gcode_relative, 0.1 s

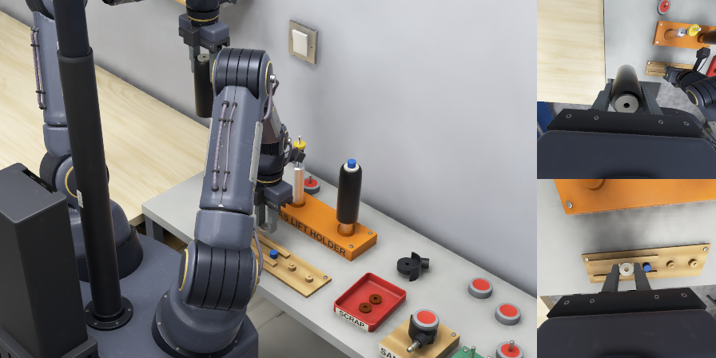R 422 36 64, 0 0 -100, -1 -100 0, 26. L 443 246 353, 0 0 -100, -1 -100 0, 50. Base. Camera -648 -991 1240, 59 56 -58, 70 -72 1

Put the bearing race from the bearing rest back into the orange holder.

T1 G91 G1 X0.0 Y-0.2 Z24.1 A0.0 B0.0 C0.0 S0.0
T2 G91 G1 X0.0 Y0.0 Z0.0 A0.0 B0.0 C0.0 S39.7
